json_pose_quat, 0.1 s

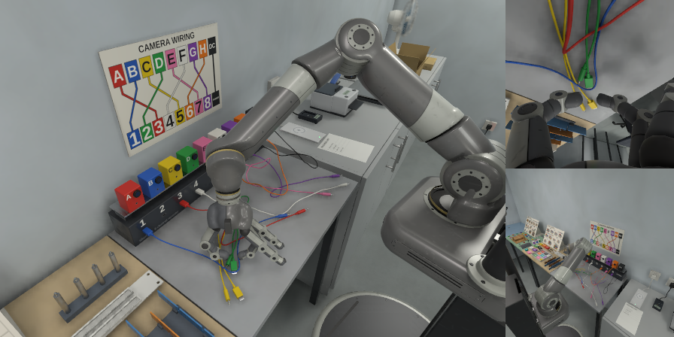R 395 435 898, -21 12 -97, -66 -75 5, 22, tips 0 -24 158, 30 125 157, 0 21 160, -30 123 158. Base. Camera 1 725 1558, 59 -54 -60, -67 -75 1
{"arm": {"position": [0.395, 0.435, 0.898], "rotation": [0.020, -0.928, 0.353, 0.121], "gripper": 0.022, "thumb": [0.000, -0.024, 0.158], "index": [0.030, 0.125, 0.157], "middle": [0.000, 0.021, 0.160], "ring": [-0.030, 0.123, 0.158]}, "base": [0.000, 0.000, 0.000]}

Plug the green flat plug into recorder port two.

{"arm": {"position": [0.390, 0.437, 0.886], "rotation": [-0.005, -0.926, 0.355, 0.130], "thumb": [0.000, -0.023, 0.158], "index": [0.030, 0.124, 0.158], "ring": [-0.030, 0.125, 0.157]}}
